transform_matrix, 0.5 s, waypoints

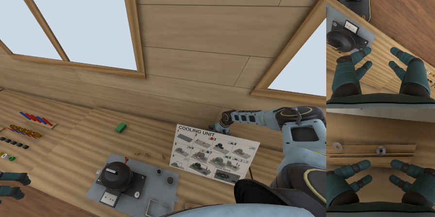R 424 -520 69, 6 -3 -100, 46 89 0, 35, tips 19 -26 110, 19 26 110, -19 26 110, -19 -26 110. L 308 412 352, -2 -2 -100, 0 100 -2, 40, tips 18 28 131, 19 -28 131, -19 -28 131, -19 28 131. Base. Camera 130 -23 772, 67 -20 -72, -28 -96 0
right matrix: -0.887 0.457 0.057 0.424 0.457 0.889 -0.028 -0.520 -0.063 0.001 -0.998 0.069; gripper: 0.035; thumb: 0.019 -0.026 0.110; index: 0.019 0.026 0.110; middle: -0.019 0.026 0.110; ring: -0.019 -0.026 0.110
left matrix: -1.000 -0.004 -0.016 0.308 -0.004 1.000 -0.017 0.412 0.016 -0.017 -1.000 0.352; gripper: 0.040; thumb: 0.018 0.028 0.131; index: 0.019 -0.028 0.131; middle: -0.019 -0.028 0.131; ring: -0.019 0.028 0.131
base: 0.000 0.000 0.000

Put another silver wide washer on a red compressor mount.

right matrix: -0.887 0.458 0.056 0.424 0.457 0.889 -0.028 -0.518 -0.062 0.001 -0.998 0.004; thumb: 0.019 -0.027 0.111; index: 0.019 0.026 0.111
left matrix: -1.000 -0.004 -0.016 0.308 -0.004 1.000 -0.017 0.413 0.016 -0.017 -1.000 0.352
